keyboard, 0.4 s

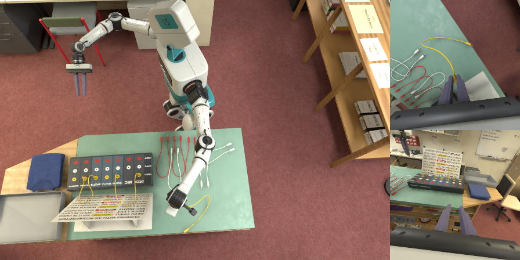R -622 1307 740, 3 49 -87, -100 0 -4, 26. L -65 1307 133, -8 100 4, -43 0 -90, 11. Base. Camera 1507, 2 93 37, 100 -2 0

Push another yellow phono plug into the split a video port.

L> a20 r44 w20 k5 e14 l7 x11
